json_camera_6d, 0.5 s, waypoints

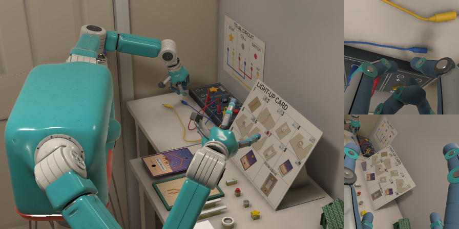R 136 36 1400, 30 -38 88, 94 24 -22, 126, tips 0 -73 123, 72 0 123, 0 72 123, -72 0 123. L 51 -98 2333, 32 68 66, -95 22 22, 0, tips 0 25 123, 16 0 123, 0 17 79, -17 0 124. Base. Camera 1159, -2 -87 -50
{"right": {"position": [0.136, 0.036, 1.400], "rotation": [0.129, -0.894, -0.428, 0.944, 0.243, -0.222], "gripper": 0.126, "thumb": [0.000, -0.073, 0.123], "index": [0.072, 0.000, 0.123], "middle": [0.000, 0.072, 0.123], "ring": [-0.072, 0.000, 0.123]}, "left": {"position": [0.051, -0.098, 2.333], "rotation": [-0.004, 0.697, -0.717, -0.948, 0.224, 0.224], "gripper": 0.000, "thumb": [0.000, 0.025, 0.123], "index": [0.016, 0.000, 0.123], "middle": [0.000, 0.017, 0.079], "ring": [-0.017, 0.000, 0.124]}, "base": [0.000, 0.000, 0.000]}

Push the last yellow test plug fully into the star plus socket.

{"right": {"position": [0.136, 0.036, 1.400], "rotation": [0.129, -0.895, -0.428, 0.944, 0.242, -0.222], "gripper": 0.126, "thumb": [0.000, -0.073, 0.123], "index": [0.072, 0.000, 0.123], "middle": [0.000, 0.072, 0.123], "ring": [-0.072, 0.000, 0.123]}, "left": {"position": [0.011, -0.090, 2.345], "rotation": [-0.432, 0.608, -0.666, -0.899, -0.354, 0.259], "gripper": 0.000, "thumb": [0.000, 0.025, 0.124], "index": [0.016, 0.000, 0.123], "middle": [0.000, 0.017, 0.080], "ring": [-0.016, 0.000, 0.124]}, "base": [0.000, 0.000, 0.000]}
